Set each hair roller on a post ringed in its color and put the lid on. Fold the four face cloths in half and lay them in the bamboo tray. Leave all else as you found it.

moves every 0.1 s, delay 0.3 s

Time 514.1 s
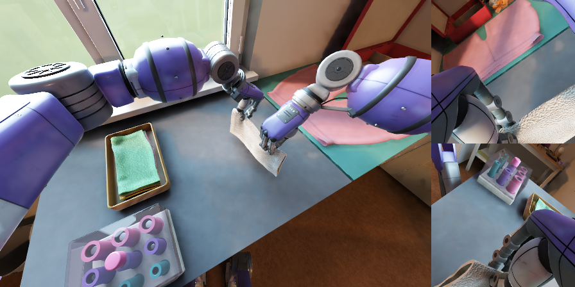C555 R540587308500600500410500457000t517534624i526550625m507549626r490543556e610540269 L527588344500600500409500457000t516470624i523455624m506457623r490457556e438537302 E500555

R463499508 L464499509
R463499509 L463499509
R463499509 L463499509
R463499509e472499519 L463500509e480497492
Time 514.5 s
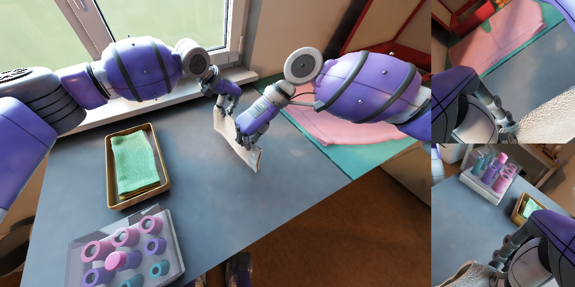C555 R524587312500600499409500458000t517534624i526550625m507549626r490543556e601541280 L511587348500600500409500458000t516470624i523455624m506457623r490457556e426538299 E500555

R462499509e470498519 L463500509
R463499509e469500517 L464499509
R464500508e470501514 L465500508
R466500507e472500512 L467499508
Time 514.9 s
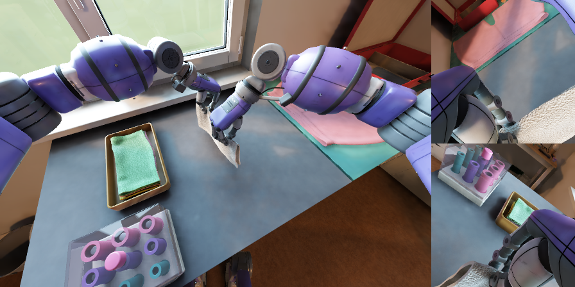C555 R507587316501600499409500458000t517534624i526550625m507549626r490543556e588542290 L495587352500600500409500457000t516470624i523455624m506457623r490457556e416538295 E500555

R472499506 L472499507500501500500
R480499505 L480500505
R486499504 L487500503
R493500502 L493500502
